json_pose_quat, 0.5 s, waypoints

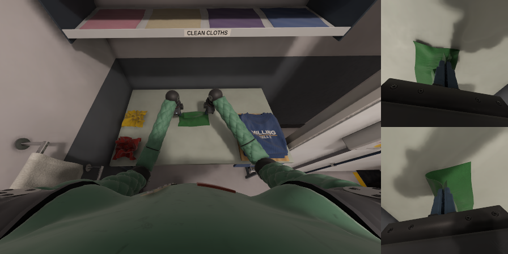R 743 -127 882, 13 16 -98, -99 -2 -13, 3. L 739 81 872, 12 -15 -98, 99 1 12, 3. Base. Head 0 58. Camera 132 -1 1664, 52 0 -85, 0 -100 0
{"right": {"position": [0.743, -0.127, 0.882], "rotation": [0.100, -0.712, 0.695, 0.009], "gripper": 0.003}, "left": {"position": [0.739, 0.081, 0.872], "rotation": [0.097, 0.703, 0.705, -0.010], "gripper": 0.003}, "base": [0.000, 0.000, 0.000], "head": [-0.002, 1.013]}

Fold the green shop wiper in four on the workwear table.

{"right": {"position": [0.720, -0.133, 0.849], "rotation": [0.058, -0.711, 0.700, 0.040], "gripper": 0.006}, "left": {"position": [0.717, 0.081, 0.848], "rotation": [0.061, 0.701, 0.709, -0.042], "gripper": 0.000}, "head": [-0.003, 1.010]}
